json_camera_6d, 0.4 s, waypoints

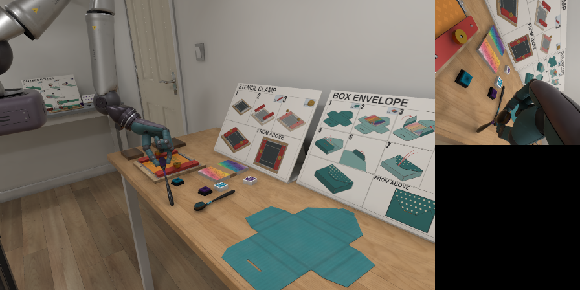R -160 47 869, 31 92 -24, 90 -20 38, 9, tips 15 28 124, 15 61 125, 6 44 72, -10 40 64, -21 39 58. Base. Camera 419, -8 -94 -32
{"arm": {"position": [-0.160, 0.047, 0.869], "rotation": [-0.303, 0.330, 0.894, 0.902, -0.202, 0.380], "gripper": 0.009, "thumb": [0.015, 0.028, 0.124], "index": [0.015, 0.061, 0.125], "middle": [0.006, 0.044, 0.072], "ring": [-0.010, 0.040, 0.064], "little": [-0.021, 0.039, 0.058]}, "base": [0.000, 0.000, 0.000]}

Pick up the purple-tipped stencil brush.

{"arm": {"position": [-0.161, 0.035, 0.865], "rotation": [-0.315, 0.298, 0.901, 0.903, -0.199, 0.381], "gripper": 0.000, "thumb": [0.016, 0.034, 0.123], "index": [0.016, 0.057, 0.124], "middle": [0.006, 0.044, 0.068], "ring": [-0.010, 0.041, 0.061], "little": [-0.021, 0.040, 0.055]}, "base": [0.000, 0.000, 0.000]}
